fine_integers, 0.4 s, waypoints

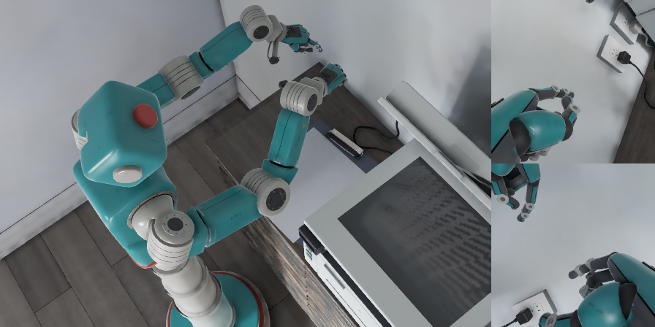R 516 -43 392, 38 5 -92, 88 27 38, 27, tips 10 5 83, 10 56 83, 4 29 49, -7 27 44, -14 25 39. L 526 85 359, 11 -3 -99, -91 39 -12, 0, tips 22 -51 62, 19 -73 80, 3 -26 42, -7 -25 39, -14 -25 36. Camera 20 -609 1523, 18 42 -89, 80 -59 -11
51621,-4264,39235,16992,22623,3963,2709,1044,533,8267,990,5575,8321,439,2889,4892,-658,2666,4398,-1445,2537,3942,52580,8452,35894,-16858,25585,-1366,0,2164,-5117,6221,1899,-7261,7986,342,-2616,4196,-670,-2463,3883,-1450,-2463,3598

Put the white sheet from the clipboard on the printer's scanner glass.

40462,-5977,38501,10676,25523,3449,2274,1024,875,8203,990,5375,8221,339,2889,4892,-657,2668,4382,-1370,2557,3864,52486,8320,35938,-16854,25574,-1371,0,2160,-5130,6204,1906,-7275,7981,340,-2617,4189,-678,-2467,3879,-1376,-2495,3653
